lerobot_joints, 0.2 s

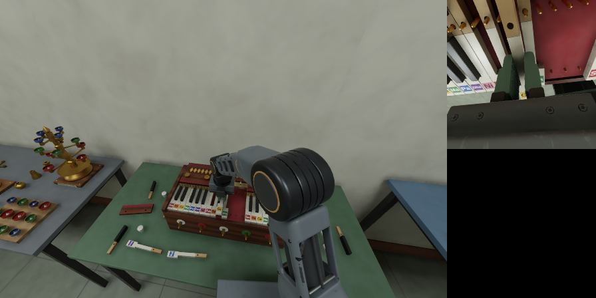R joints -27 25 107 0 48 33, 453 195 198, 0 -1 -100, -11 -99 0, 11. Torso joints 472. Base. Camera 26 171 792, 78 4 -62, 5 -100 0
{"j1.pos": -26.6, "j2.pos": 25.0, "j3.pos": 107.1, "j4.pos": -0.5, "j5.pos": 47.9, "j6.pos": 33.4, "grip.pos": 12, "t1.pos": 472.0, "forward.pos": 0.0, "left.pos": 0.0, "turn_left.pos": 0.0}

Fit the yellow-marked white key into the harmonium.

{"j1.pos": -26.3, "j2.pos": 25.6, "j3.pos": 107.1, "j4.pos": 0.3, "j5.pos": 47.4, "j6.pos": 32.6, "grip.pos": 0, "t1.pos": 472.0, "forward.pos": 0.1, "left.pos": 0.0, "turn_left.pos": 0.0}
